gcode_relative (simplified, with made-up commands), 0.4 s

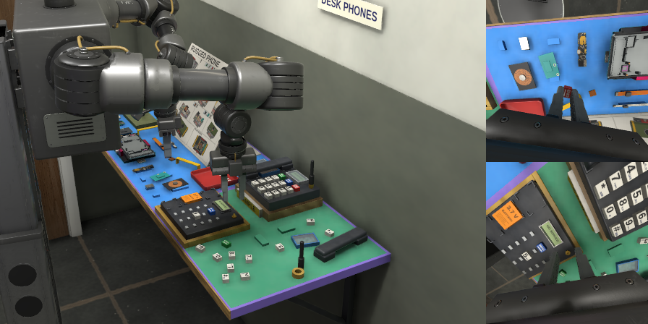R 410 -42 85, 0 0 -100, 99 -11 0, 31. L 305 301 65, 0 -1 -100, 11 99 -1, 14. Base. Camera 28 -1367 881, 26 85 -45, 96 -30 0

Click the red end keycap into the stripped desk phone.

T1 G91 G1 X44.3 Y-72.2 Z4.5 A0.1 B0.0 C-28.0 S30.8
T2 G91 G1 X14.0 Y-91.6 Z6.7 A0.4 B-0.2 C-18.1 S0.0
